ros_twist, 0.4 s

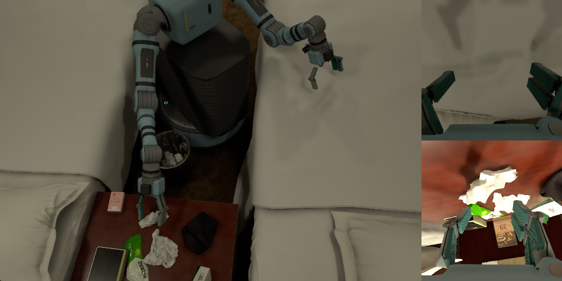R 575 -608 603, 53 -52 -67, 79 59 17, 72. L 582 243 691, 45 5 -89, -4 100 3, 120. Camera 1099 -629 1837, -44 26 -86, 61 79 -8

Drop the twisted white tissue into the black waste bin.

right_twist: {linear: {x: -0.007, y: -0.002, z: -0.016}, angular: {x: 0.03, y: 0.01, z: -0.05}}
right_gripper: {position: 0.072}
left_twist: {linear: {x: 0.000, y: 0.000, z: 0.000}, angular: {x: 0.00, y: 0.00, z: 0.00}}
left_gripper: {position: 0.120}
